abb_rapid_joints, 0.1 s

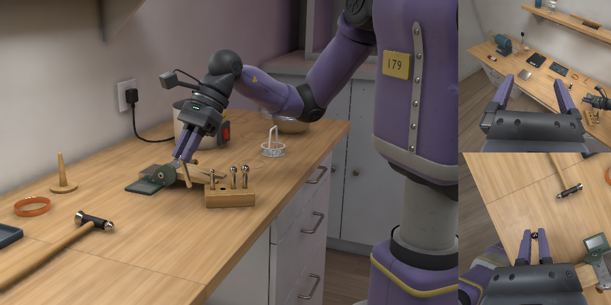R joints 14 29 -3 114 -141 84 -11, 395 -192 143, 55 24 -80, 46 -89 5, 11. L joints 26 106 12 127 87 -42 -141, 364 230 502, 93 -25 -27, -25 -97 2, 68. Torso joints 472. Camera 602 616 423, -33 -89 -32, -94 34 0
T_ROB_R: MoveAbsJ [13.8,28.9,-3.0,114.0,-141.4,84.1,-11.4], vmax, fine, tool0;
T_ROB_R: g_MoveTo 11.0;
T_ROB_L: MoveAbsJ [26.2,106.0,11.6,126.7,86.7,-42.1,-140.9], vmax, fine, tool0;
T_ROB_L: g_MoveTo 68.0;
Set_torso [472.0];

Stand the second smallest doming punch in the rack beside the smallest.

T_ROB_R: MoveAbsJ [3.4,29.2,4.2,124.3,-144.6,81.5,-5.2], vmax, fine, tool0;
T_ROB_R: g_MoveTo 2.6;
T_ROB_L: MoveAbsJ [26.1,106.1,11.6,126.6,86.6,-42.1,-140.9], vmax, fine, tool0;
